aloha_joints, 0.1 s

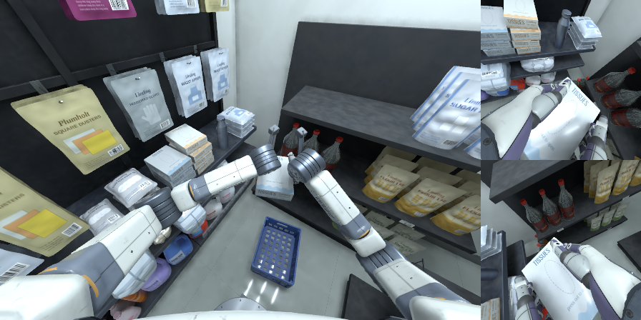R joints 28 27 -31 119 15 -98 130, 569 -153 1017, 52 56 -65, 32 -83 -46, 30, tips 69 87 87, 32 128 112, 6 137 116, -20 130 111, -45 109 96. L joints 54 3 -65 93 21 -89 141, 571 -140 1016, 28 -70 -65, -60 -66 45, 29, tips 68 -88 86, 31 -126 113, 6 -137 117, -20 -129 112, -46 -109 97. Torso joints 780. Base. Head 0 45. Camera 132 0 1494, 71 0 -71, 0 -100 0
[0.937, 0.048, -1.141, 1.618, 0.365, -1.545, 2.460, 0.30, 0.068, -0.088, 0.086, 0.031, -0.126, 0.113, 0.006, -0.137, 0.117, -0.020, -0.129, 0.112, -0.046, -0.109, 0.097, 0.484, 0.466, -0.535, 2.079, 0.261, -1.706, 2.262, 0.31, 0.069, 0.087, 0.087, 0.032, 0.128, 0.112, 0.006, 0.137, 0.116, -0.020, 0.130, 0.111, -0.045, 0.109, 0.096, 0.780, 0.000, 0.000, 0.000, 0.000, 0.785]

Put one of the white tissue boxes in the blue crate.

[0.928, 0.041, -1.138, 1.621, 0.364, -1.529, 2.474, 0.29, 0.067, -0.088, 0.086, 0.032, -0.129, 0.110, 0.005, -0.134, 0.119, -0.020, -0.128, 0.112, -0.043, -0.097, 0.103, 0.479, 0.454, -0.535, 2.080, 0.263, -1.694, 2.275, 0.30, 0.069, 0.088, 0.086, 0.033, 0.131, 0.110, 0.006, 0.133, 0.120, -0.020, 0.129, 0.112, -0.043, 0.099, 0.103, 0.780, 0.000, 0.000, -0.015, 0.002, 0.786]
